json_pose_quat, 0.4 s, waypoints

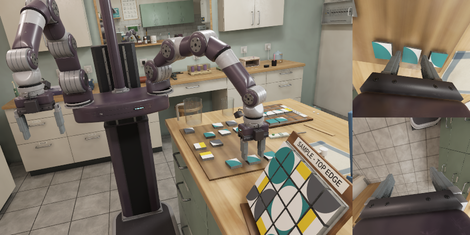R 424 -243 232, 0 0 -100, 0 100 0, 94. L 491 442 37, 0 0 -100, 1 100 0, 54. Base. Camera 1226 29 515, -92 18 -35, 22 97 -9
{"right": {"position": [0.424, -0.243, 0.232], "rotation": [0.001, 0.000, -1.000, 0.000], "gripper": 0.094}, "left": {"position": [0.491, 0.442, 0.037], "rotation": [0.002, -0.004, -1.000, 0.002], "gripper": 0.054}, "base": [0.000, 0.000, 0.000]}

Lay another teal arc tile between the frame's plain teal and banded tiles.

{"left": {"position": [0.490, 0.442, 0.025], "rotation": [0.001, -0.001, -1.000, 0.002], "gripper": 0.038}}
